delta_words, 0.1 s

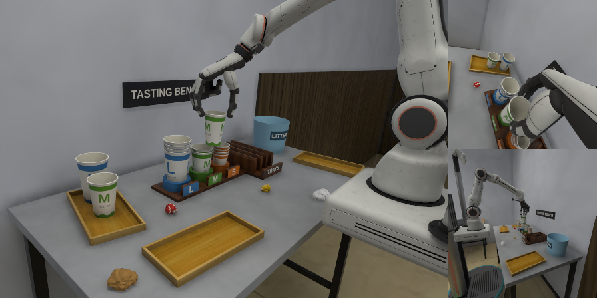R -16 202 998, 1 100 -1, -100 1 0, 71, tips 21 18 177, 34 109 178, 9 111 178, -14 58 86, -31 57 78. Base. Camera 1271, 2 31 95, 100 -7 0

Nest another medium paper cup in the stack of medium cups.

R left 33 up 5 away 34 tipaway 1 cw 6 tipleft 1 close 15t500504500i500498500m500499500r500500500l501500500 B500500500
